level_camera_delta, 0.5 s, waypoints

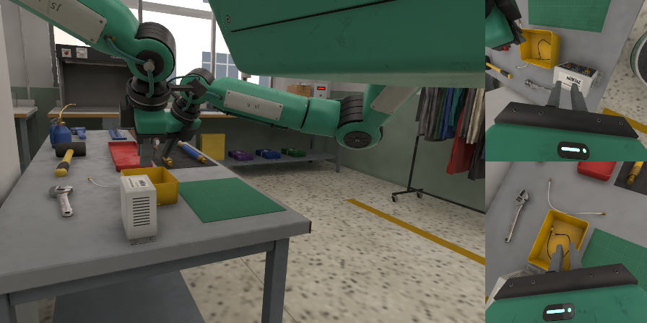R -199 179 797, -46 84 27, 51 1 86, 13. L -184 138 593, -21 88 44, 37 48 -79, 20. Base. Camera 296, 1 23 97, 100 -5 0

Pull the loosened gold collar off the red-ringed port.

R518445490500500500500 L500500500 B500500500
